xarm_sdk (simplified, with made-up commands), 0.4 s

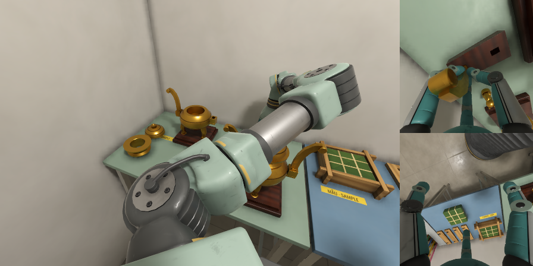R 452 -32 287, 0 0 -100, 0 100 0, 142, tips 0 -82 147, 71 41 147, -71 41 147. L 488 552 66, -3 -4 -100, -65 -76 5, 6, tips 0 9 146, 11 -5 146, -11 -4 146. Base. Head 74 37. Camera 51 85 519, 22 77 -60, 96 -28 0
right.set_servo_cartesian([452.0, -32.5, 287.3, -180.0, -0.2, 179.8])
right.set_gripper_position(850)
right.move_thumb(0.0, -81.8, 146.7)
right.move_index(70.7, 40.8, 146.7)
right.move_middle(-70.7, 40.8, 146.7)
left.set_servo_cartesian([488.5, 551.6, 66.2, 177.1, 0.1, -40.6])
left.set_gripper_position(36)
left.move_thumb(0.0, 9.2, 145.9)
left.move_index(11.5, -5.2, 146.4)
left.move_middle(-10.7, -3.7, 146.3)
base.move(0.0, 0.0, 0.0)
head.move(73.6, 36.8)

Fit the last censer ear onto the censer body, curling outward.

right.set_servo_cartesian([451.9, -32.8, 287.3, -180.0, -0.1, 179.8])
left.set_servo_cartesian([481.8, 555.6, 117.7, 177.2, 0.1, -40.7])
left.set_gripper_position(0)
left.move_thumb(0.0, 1.5, 142.1)
left.move_index(-1.0, -0.1, 139.6)
left.move_middle(2.3, 0.3, 140.3)
base.move(-0.1, 0.0, 0.0)
